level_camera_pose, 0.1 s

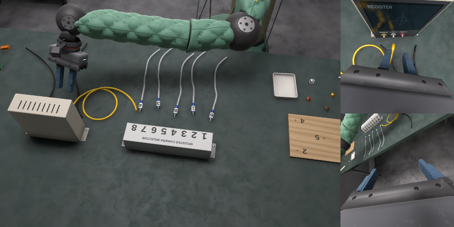R -205 689 1190, 4 61 -79, -94 29 18, 110. L -351 809 594, -25 81 -53, -91 0 42, 31. Camera 901, -2 86 52, 100 3 0
R449672547504561421406529518110 L412702398475581447409500542031

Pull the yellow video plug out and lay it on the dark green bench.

L413698404475581447409500542031
